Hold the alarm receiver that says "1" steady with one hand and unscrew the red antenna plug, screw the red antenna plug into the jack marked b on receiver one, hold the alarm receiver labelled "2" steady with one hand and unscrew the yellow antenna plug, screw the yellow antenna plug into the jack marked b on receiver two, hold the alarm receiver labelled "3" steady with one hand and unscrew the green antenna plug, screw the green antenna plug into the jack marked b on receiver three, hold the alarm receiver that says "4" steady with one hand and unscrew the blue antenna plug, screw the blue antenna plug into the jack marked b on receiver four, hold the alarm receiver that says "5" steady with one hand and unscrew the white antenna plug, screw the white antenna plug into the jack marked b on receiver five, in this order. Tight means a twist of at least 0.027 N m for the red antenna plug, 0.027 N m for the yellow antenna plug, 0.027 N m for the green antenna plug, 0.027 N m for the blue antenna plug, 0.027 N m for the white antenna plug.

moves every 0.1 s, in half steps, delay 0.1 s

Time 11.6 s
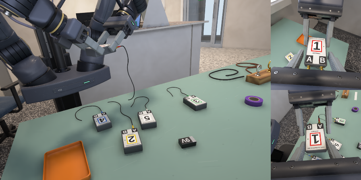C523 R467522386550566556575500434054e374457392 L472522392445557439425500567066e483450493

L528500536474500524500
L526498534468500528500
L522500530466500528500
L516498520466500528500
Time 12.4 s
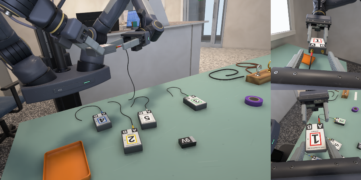C523 R467522386550566556575500434054e374457392 L482522399434506426425500567066e500464496

L508500490490500508500
L504500496494500504460
L500498500498500502473
hold
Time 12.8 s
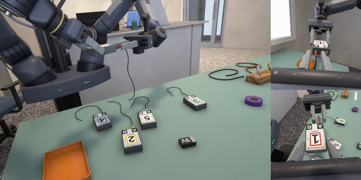C523 R467522386550566556575500434054e374457392 L483522398433499425425500567014e503467495

hold
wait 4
L496498500
hold
hold
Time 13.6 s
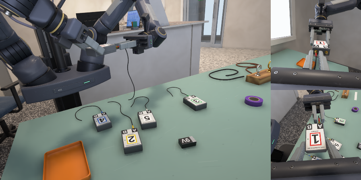C523 R467522386550566556575500434054e374457392 L483522398433500425425500567014e503467494

hold
L496498500468500462500
L494498498434500424500
L494500498420500410500
L494500498418500408500
